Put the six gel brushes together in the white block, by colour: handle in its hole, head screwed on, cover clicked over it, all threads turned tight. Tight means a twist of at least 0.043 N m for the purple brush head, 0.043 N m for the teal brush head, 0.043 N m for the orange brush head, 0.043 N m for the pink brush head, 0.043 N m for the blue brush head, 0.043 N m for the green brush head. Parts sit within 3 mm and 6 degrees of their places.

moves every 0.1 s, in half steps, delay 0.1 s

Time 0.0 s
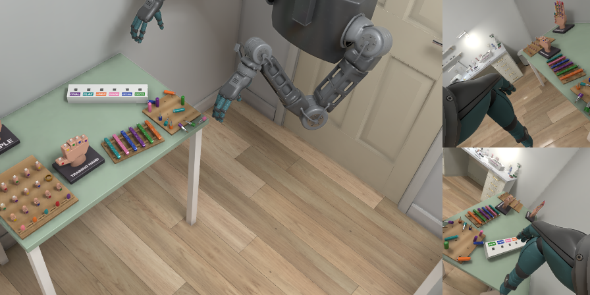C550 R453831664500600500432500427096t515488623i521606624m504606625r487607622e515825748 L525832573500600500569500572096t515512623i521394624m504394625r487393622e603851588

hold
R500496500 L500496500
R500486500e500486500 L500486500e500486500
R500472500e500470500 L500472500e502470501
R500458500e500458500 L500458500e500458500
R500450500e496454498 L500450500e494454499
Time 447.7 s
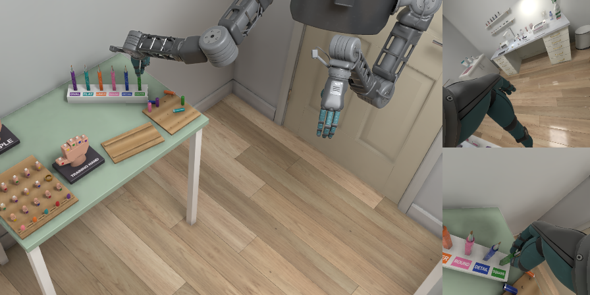C550 R443861641498599489515511598006t514536624i524557625m506556625r490541558e514775579 L593799530500600500521500598096t515512623i521394624m504394625r487393622e651818585

R502500501500610500500r500501498
R500500500497610501500e429482556
R500500500497610501500
R501500498497610501500
R501500498498610499500e446476557
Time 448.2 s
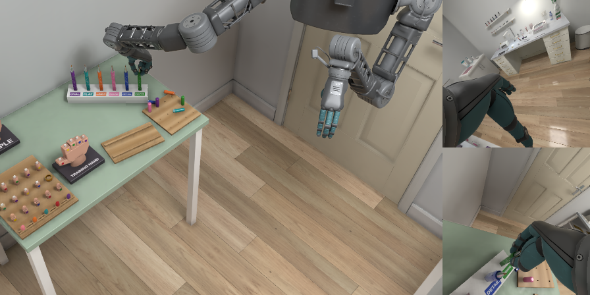C550 R443861641489599496593511534006t514536624i524557626m506557624r490542556e497773592 L593799530500600500521500598096t515512623i521394624m504394625r487393622e651818585

R499500497498610499500
R498500499500588500500
R500500500499546502500
Rt505507498i499495498r499501500
Rt506506499i499497499m500496499
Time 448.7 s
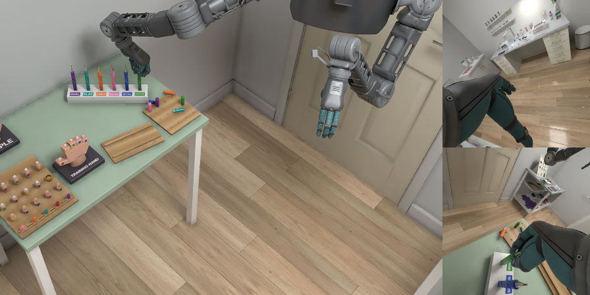C550 R443861641490599503594511466006t511536624i523556625m506558625r490542556e488769603 L593799530500600500521500598096t515512623i521394624m504394625r487393622e651818585

Ri499496498
Rm500497499
R500500500t504505499i500497499m500498499
R500500500500498500500t501502500i500499500m500499500
R497498501500488500500t499499500i500501500m500501500
R499500502500452500500t499497500i499503500m500503500e514508482
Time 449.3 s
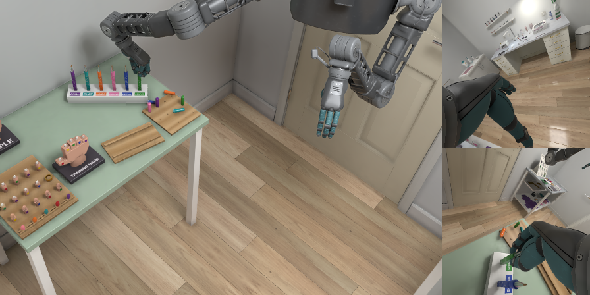C550 R443861641489599503594511468007t513535624i524557625m506558625r489543556e488769603 L593799530500600500521500598096t515512623i521394624m504394625r487393622e651818585

R500500500500416500500t500497500i500504500m500503500
R501500498501398498500m500503500e543518451
R500500500503394499500i500502500r500499502
R499500502502392501500t501499500i500501500r500499505
R500500500500392500500t502499500i500501500e565516441
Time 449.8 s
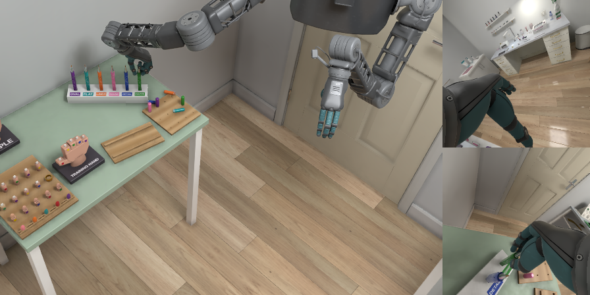C550 R442861641490599495590511543014t513532624i524561625m506561625r489543557e496773594 L593799530500600500521500598096t515512623i521394624m504394625r487393622e651818585

R501500498500392500500m500501500r501499505
R498500499502394501500r501499505e564504449
R498500499502394501500
R500500500502400501500r500499504
R502500501503434499500r500499502
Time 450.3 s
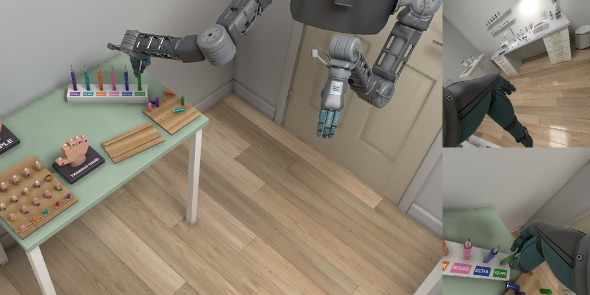C550 R442861641497599488516512598016t514531624i524562625m506562625r490541564e512775581 L593799530500600500521500598096t515512623i521394624m504394625r487393622e651818585

hold
hold
R498500499
Rt501505500i500495500m500496500
R500500500
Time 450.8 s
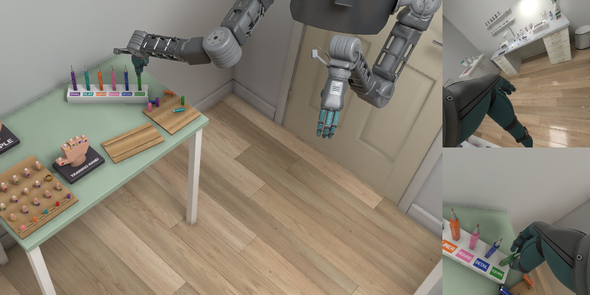C550 R443861641500599489497511599016t514531624i524562625m506562625r490540566e517775578 L593799530500600500521500598096t515512623i521394624m504394625r487393622e651818585

Rt500505500i500495500m500496500
Rt500501500i500499500m501500500
Rt501509497i499496498m500497498r500500499
Rt502517493i498493496m500493496r500500497
R500500500500504500500t503522491i498490496m499490495
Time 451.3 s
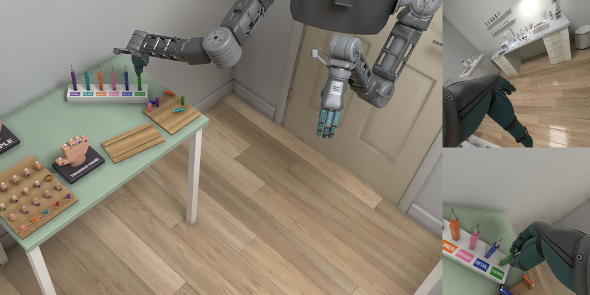C550 R443861641500599489497511599007t515536624i524558625m506559625r490540566e516775578 L593799530500600500521500598096t515512623i521394624m504394625r487393622e651818585

R500500500500524500500t502520492r500500497
R500500500499546502500i498490497r500500497e477500514
R501500503499560502500
R501500503500562500500r500500497
R502500501500560500500t505519492m500490496r500500497
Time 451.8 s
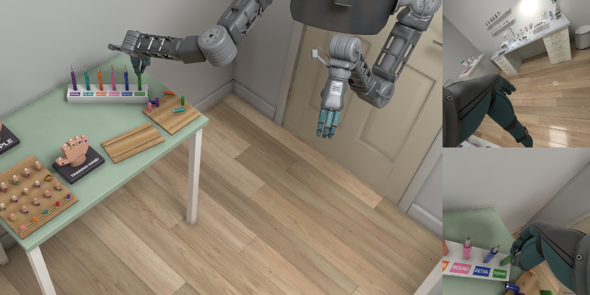C550 R443861641495599490530511595004t513538623i523556625m506559624r490540561e513775580 L593799530500600500521500598096t515512623i521394624m504394625r487393622e651818585

R500500500500556500500e465494524
R500500500497550501500t507519492m499489495r500501498
R500500500497544501500
R500500500500538500500
R500500500500534500500t508519492i499494497r500501499
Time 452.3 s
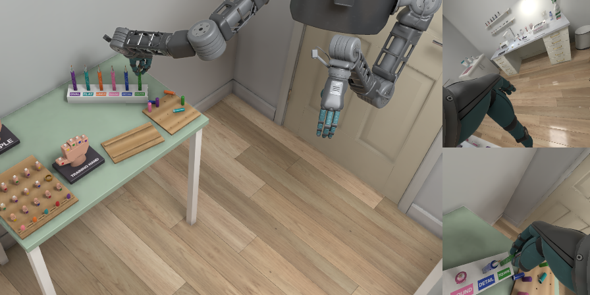C550 R443861642491599492568511572004t512538623i523554624m505559625r490541558e505775586 L593799531500600500521500598096t515512623i521394624m504394625r487393622e651818585

R501500498500532500500
R500500500497528501500
R500500500497518501500t508518493i498493497r499501499
hold
hold
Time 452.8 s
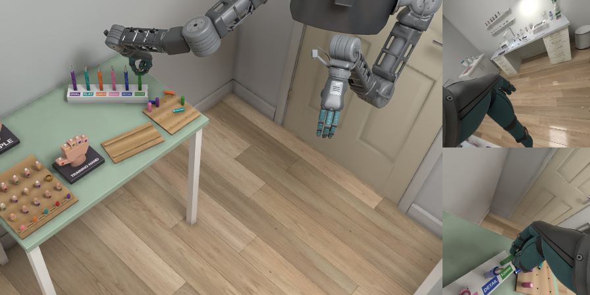C550 R443861641490599494583512555003t512539623i524555624m505559625r490542556e500775590 L593799530500600500521500598096t515512623i521394624m504394625r487393622e651818585

R500500500500496500500t507514495i498494498m500491496
R498498499501488498500t502505499i499498500m500497499e502494496
R498500499501452498500t500499500i500501500m500501500
R498500499498414499500t500497500i500503500m500503500
R503500499500392500500m500503500e567506446
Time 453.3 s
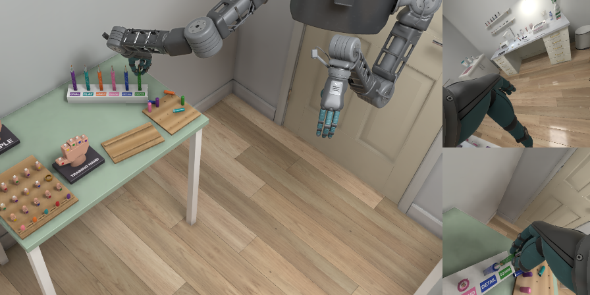C550 R442861641492599492568511572006t511537623i524556625m505560625r489543556e502774588 L593799531500600500521500598096t515512623i521394624m504394625r487393622e651818585

R502500501502396501500
R498498499502432501500
Rt501499500i500501500m500499500r501499502
R500500500500496500500t502498500i500502500m501499500r501498505
R500500500t502497501r500499505
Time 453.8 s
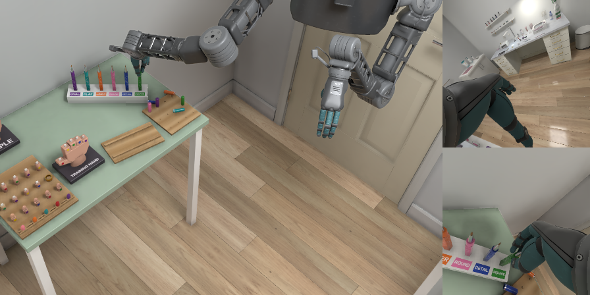C550 R443861641497599489516511598010t512535623i524559624m505562625r490542557e514775579 L593799530500600500521500598096t515512623i521394624m504394625r487393622e651818585

Rt502497501i500502501m501500500r500499506
Rt502499501i499500501m501499500r500499506
Rt501503501i499497501m501496501
Ri500495500m500496500
Rt500505500i500496500m500495500
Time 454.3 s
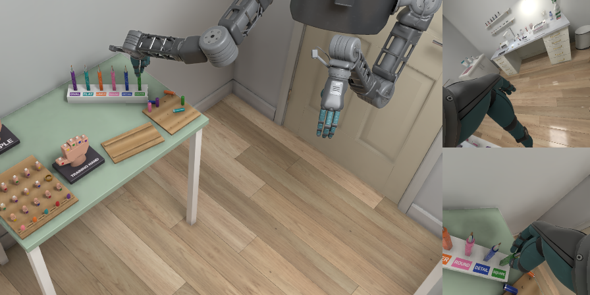C550 R443861641498599489516511598011t515534624i523559626m507560626r490540566e514775579 L593799530500600500521500598096t515512623i521394624m504394625r487393622e651818585

Rt501506498i500497499m500497499
Rt502513495i499495497m500495497r500500497
Rt502519492i498492496m499492495
R500500500500516500500i498491496m499491495r500500497
R500500500500542500500r500500497
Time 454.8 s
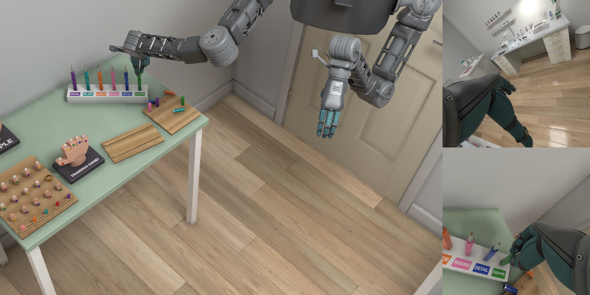C550 R443861641497599489516511598005t515537623i524556625m506558625r490540563e514775579 L593799530500600500521500598096t515512623i521394624m504394625r487393622e651818585

R499500502500558500500r500500497e468500523
R501500503499562502500t503517494
R502500501499560502500i498493498r500501497
R502500501500556500500t504513496i499496499m500492497e462490527
R500500500498550499500t506513496r500501497
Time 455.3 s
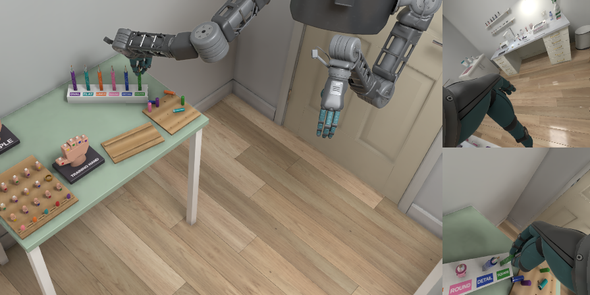C550 R443861641492599492561511578004t512537623i523554624m506559625r490541559e507776585 L593799530500600500521500598096t515512623i521394624m504394625r487393622e651818585

R500500500498546499500t507515495m499491496
R501500498500542500500t508518494i499495498m499489495r500501498
R503500499500536500500t509520492i498494497m499488494
R502500501499532502500r500501499
R500500500499530502500m499487494r500501499
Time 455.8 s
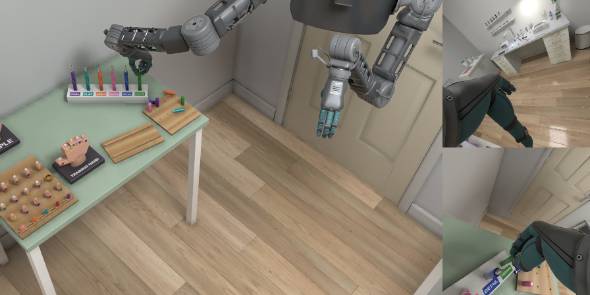C550 R443861641490599495586511550004t510538623i523553624m506559625r490542556e499774590 L593799530500600500521500598096t515512623i521394624m504394625r487393622e651818585

R500500500500522500500t511520492i499496498
hold
hold
R502500501499502502500t511517494
Rt505507498i499498499m500494498
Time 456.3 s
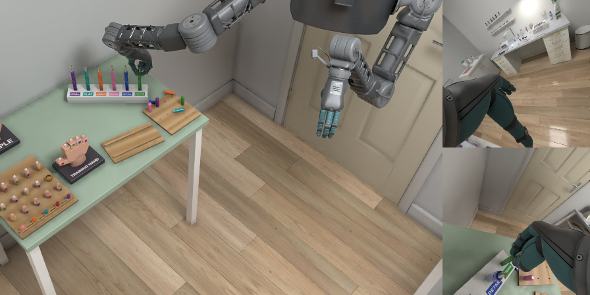C550 R443861641489599496591511539003t510539623i523553624m505560625r490543555e497774593 L593799530500600500521500598096t515512623i521394624m504394625r487393622e651818585

R500498500t500499500i500501500m500501500
R500496500t500497500i500503500m500503500
R500486500500498500500t501496500i500505500m500504500
R500474500e500480491
R501460498m500502500
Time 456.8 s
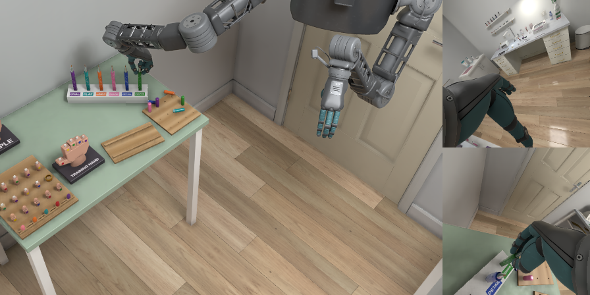C550 R443859642489599496591512539010t510535623i523557623m505563626r490543555e497773592 L593799530500600500521500598096t515512623i521394624m504394625r487393622e651818585

R500450500t502497501i500503501m501500500r500498505
R500452500t503497501i500504502r500499505
R500462500t504497501i500504502r500500507
R500480500i500503501r500499506
R500492500
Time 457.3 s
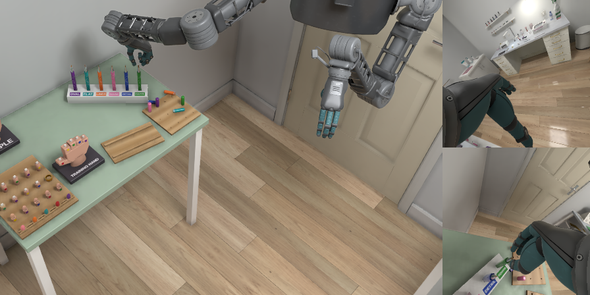C550 R443848641488599496591512539017t513531624i523562625m506564626r490542562e498767589 L593799530500600500521500598096t515512623i521394624m504394625r487393622e651818585

Rr500498503
Rt501499500
Rr500500501
Re506524501
Re516552503
Re524568506
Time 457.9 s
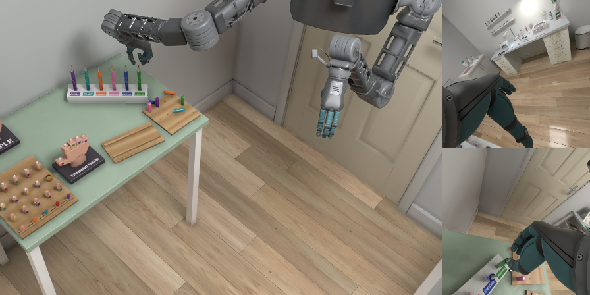C550 R443848641489599496591512539018t515530624i523563625m506564626r490540566e499768589 L593799530500600500521500598096t515512623i521394624m504394625r487393622e651818585

Re524568510
R500502500e521568516
Re522566520
R502502501498502499500e521564527
Re519562532
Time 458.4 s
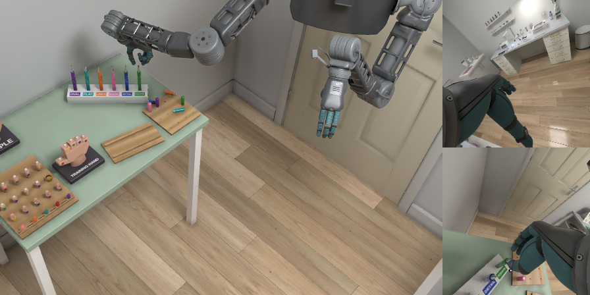C550 R443848641489599496591512539019t515530624i523563625m506564626r490540566e505785592 L593799530500600500521500598096t515512623i521394624m504394625r487393622e651818585

R500500500500500500500e517560536
Re516550533
hold
hold
R498500499
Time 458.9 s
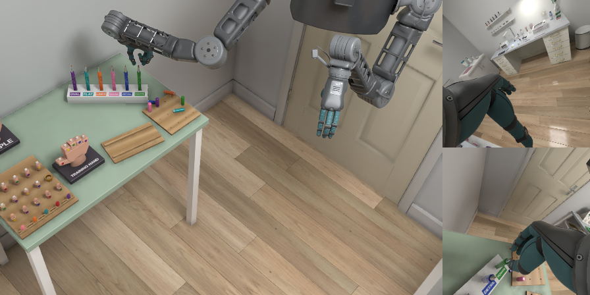C550 R443848641489599496591512539019t515530624i523563625m506564626r490540566e509798599 L593799531500600500521500598096t515512623i521394624m504394625r487393622e651818585

hold
hold
R502498495501484498500e508500491
R505494489501470498500e519494476
R507494484501462498500e525486463
R507496484501460498500e526482461
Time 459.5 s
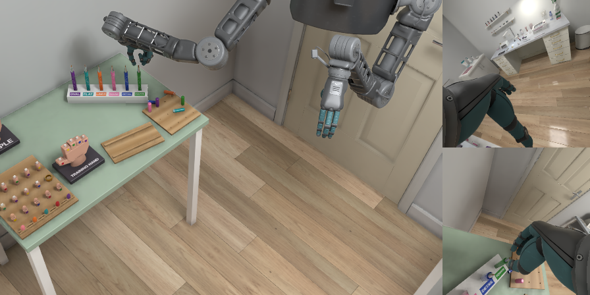C550 R443847640490599495587511548019t515530624i523563625m506564626r490540566e511798597 L593799531500600500521500598096t515512623i521394624m504394625r487393622e651818585

R507498484501460498500e529492469
R506498485501460498500
R507500484503460499500
R509500484503460499500
R507502484503460499500
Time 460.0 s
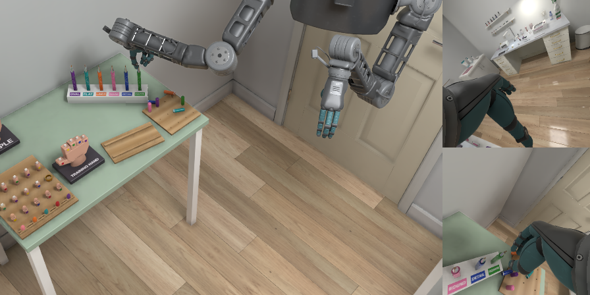C550 R445847636493600493564510576019t515530624i523563625m506564626r490540566e519797590 L593799530500600500521500598096t515512623i521394624m504394625r487393622e651818585

R507502484503460499500
R507502484503460499500
R507504484501460498500
R507506484503460499500
R507506484503460499500
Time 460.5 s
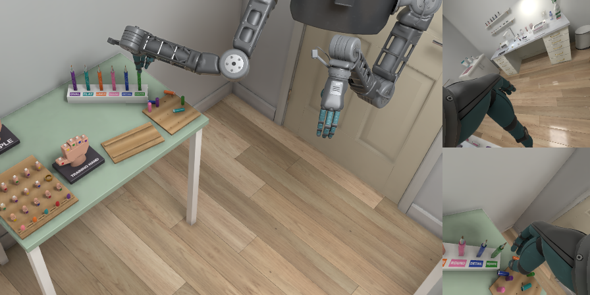C550 R447847632497600493533508594019t515530624i523563625m506564626r490540566e530802589 L593799530500600500521500598096t515512623i521394624m504394625r487393622e651818585

R507506484502462501500
R507506484502462501500e543526512
R507508484502460501500e545542533
R508512486503460499500e546554551
R508514486503460499500e542554560
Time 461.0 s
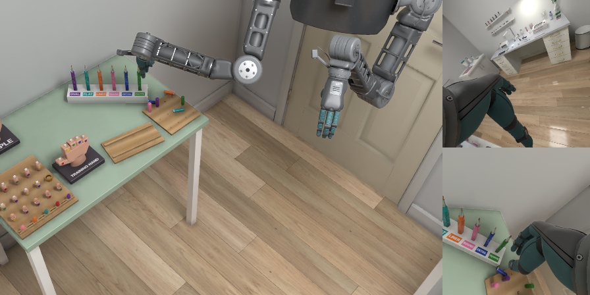C550 R449849628499600494498506600019t515530624i523563625m506564626r490540566e541809592 L593799530500600500521500598096t515512623i521394624m504394625r487393622e651818585

R507514484502460501500e539552565
R508516482502460501500e537548571
R509520484502462501500e532544577
R508522486502462501500e527538582
R506524485500460500500e524534585
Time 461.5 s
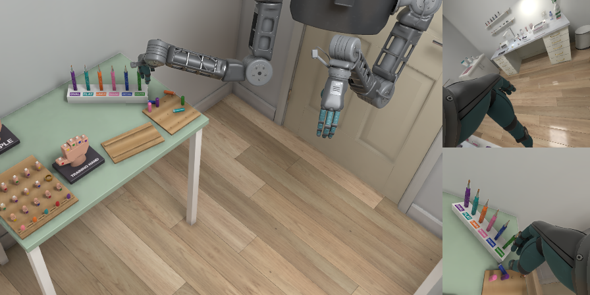C550 R451853624500600497463503593019t515530624i523563625m506564626r490540566e551822609 L593799530500600500521500598096t515512623i521394624m504394625r487393622e651818585

R507528484500460500500e522530590
R507534484502460501500e517526595
R508544486501460503500e514520598
R508554486501462503500e509514598
R507554490499470502500e502508586
